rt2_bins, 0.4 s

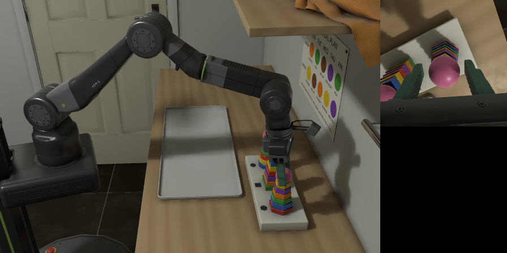R 646 -451 949, 14 -11 -98, -61 -79 0, 59. Base. Camera 154 -1232 1619, 25 83 -50, 95 -30 -3

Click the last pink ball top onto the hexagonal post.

0 127 128 148 128 128 128 26 128 128 128
